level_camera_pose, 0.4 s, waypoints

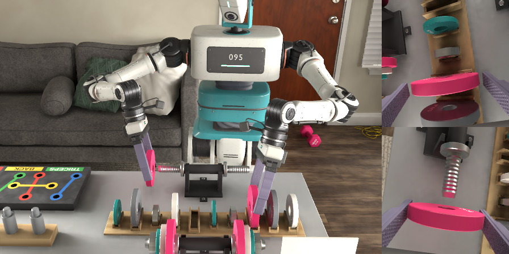R -131 679 1095, 24 94 -24, -2 -24 -97, 114. L 175 673 921, -25 92 -30, 2 31 95, 128. Base. Camera 752, 0 43 90, 100 0 0
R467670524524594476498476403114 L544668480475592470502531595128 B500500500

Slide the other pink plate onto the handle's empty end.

R467669524524594476498476403102 L543673479475592470502531595128
